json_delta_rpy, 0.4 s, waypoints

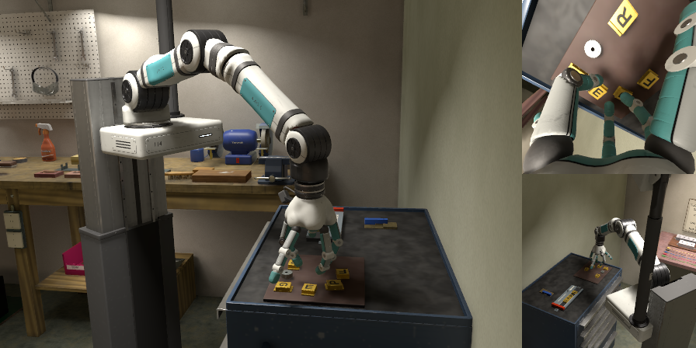R 745 -119 60, -3 6 -100, 96 28 -1, 39, tips 0 -28 146, 112 -36 129, 16 22 146, -16 23 146, -112 -36 129. Camera 1315 -916 475, -64 73 -22, 75 66 -3

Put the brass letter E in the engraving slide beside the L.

{"arm": {"position": {"x": 16.8, "y": -27.6, "z": -23.2}, "rotation": {"roll": -0.2, "pitch": -0.2, "yaw": 7.3}, "thumb": {"thumb_x": 0.0, "thumb_y": 0.5, "thumb_z": 0.0}, "index": {"index_x": -0.7, "index_y": 0.3, "index_z": 0.5}, "middle": {"middle_x": -0.2, "middle_y": -0.3, "middle_z": 0.1}, "ring": {"ring_x": 0.2, "ring_y": -0.3, "ring_z": 0.1}, "little": {"little_x": 0.2, "little_y": -0.1, "little_z": 0.5}}}
